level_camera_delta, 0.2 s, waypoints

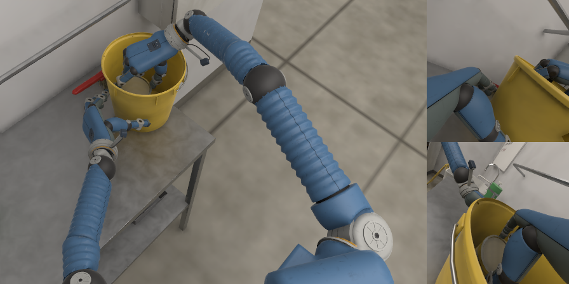R -71 1322 1064, -24 97 1, -87 -21 -44, 73, tips 27 8 198, 26 143 200, 11 72 102, -19 68 91. L -107 1376 1000, 52 43 74, 82 0 -57, 154, tips 26 18 196, 37 -164 199, 7 -168 200, -22 -169 194. Camera 1480, 13 83 54, 99 -15 0

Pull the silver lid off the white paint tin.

R501498500500500499485t502538497i503464498m500500500r500500500 L501500498500501500500t500500500i500497499m500500500
